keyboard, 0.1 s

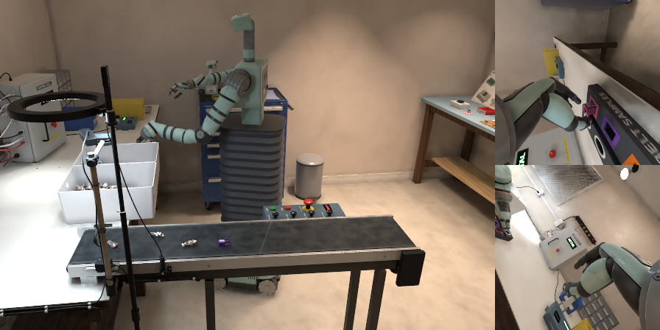R -457 606 2503, -65 74 -16, -61 -64 -48, 20, tips 13 17 104, 12 62 105, 5 37 62. L -614 804 2138, -70 71 -4, 9 3 -100, 19, tips 13 -17 104, 13 -61 106, 6 -37 62. Base. Camera 1754, 0 39 92, 100 -1 0

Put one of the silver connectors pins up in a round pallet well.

L> d2 r15 s2 i1 q1 l1
